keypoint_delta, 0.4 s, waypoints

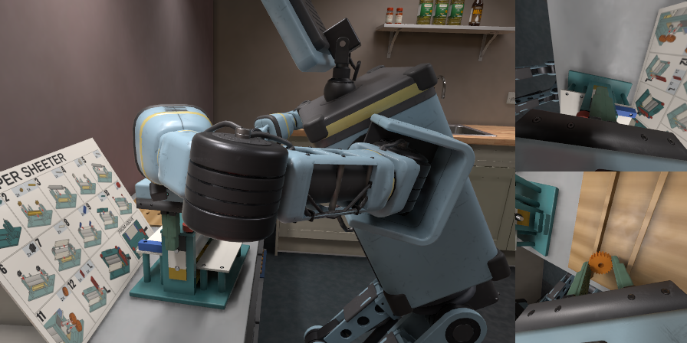R -56 409 1109, -19 86 -47, -40 37 84, 38. L -152 324 623, 1 100 0, -98 1 19, 0. Base. Camera 471, 1 27 96, 100 -3 0

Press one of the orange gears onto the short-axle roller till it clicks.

R495511473487468474482463439 L501536501493500503502501502 B500500500
